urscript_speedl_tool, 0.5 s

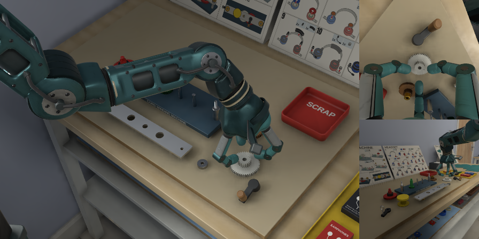R 53 847 694, 0 100 -1, -93 0 36, 38, tips 0 -27 136, 24 14 137, -23 14 137. Base. Camera 894, -7 72 69, 100 9 0

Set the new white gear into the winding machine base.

speedl(in_tool([0.003, -0.001, 0.038, 0.00, 0.00, 0.02]), a=5)
rq_move(190)
set_thumb([0.000, 0.000, 0.000])
set_index([0.000, 0.000, 0.000])
set_middle([0.000, 0.000, 0.000])
set_base([0.000, 0.000, 0.000])
